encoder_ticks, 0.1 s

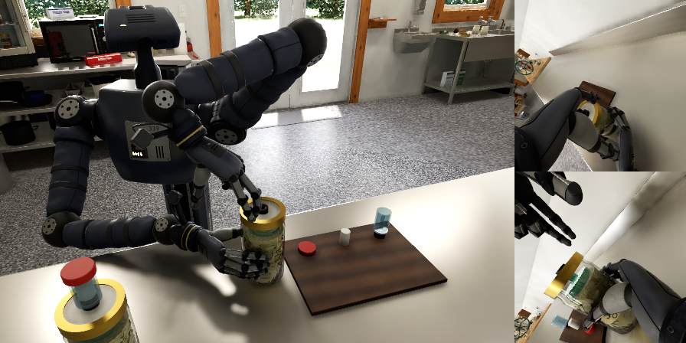R joints 48 -4 -80 91 -9 -20 145, 381 343 89, -31 95 0, 95 31 0, 95, tips 14 -7 124, 21 102 125, 4 103 125, -12 102 122, -28 102 104. L joints -28 141 45 119 105 -101 136, 428 285 206, 0 0 -100, -18 -98 0, 96, tips 15 12 123, 24 -106 124, 6 -106 125, -10 -40 66, -21 -39 60. Torso joints 647. Camera 937 420 568, -87 -12 -48, -13 99 -2
2590,1999,1137,3088,1946,1823,3693,95,14,-7,124,21,102,125,4,103,125,-12,102,122,-28,102,104,1724,3652,2563,3396,3241,899,3592,96,15,12,123,24,-106,124,6,-106,125,-10,-40,66,-21,-39,60,647

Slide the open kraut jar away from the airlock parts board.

2589,1994,1137,3084,1945,1821,3692,90,15,-8,125,21,98,125,4,99,125,-12,97,122,-28,97,106,1724,3651,2563,3397,3240,900,3592,96,15,12,123,24,-106,124,6,-106,125,-10,-40,65,-22,-39,59,647
